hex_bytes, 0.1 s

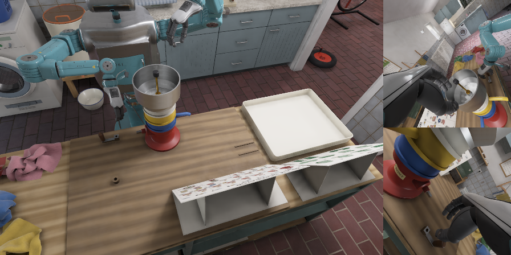R -320 796 689, -20 98 -9, 44 1 -90, 37, tips 16 21 124, 24 73 126, 6 73 125. L -34 453 764, -11 98 -14, 61 17 77, 37, tips 15 -21 124, 24 -73 125, 7 -73 125. Base. Camera 1767, 3 79 61, 100 -4 0

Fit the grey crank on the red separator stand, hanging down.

7F983891182674886F9DD8008008008008008008008008008008008008008008009F1800800800800800800800800800800800800
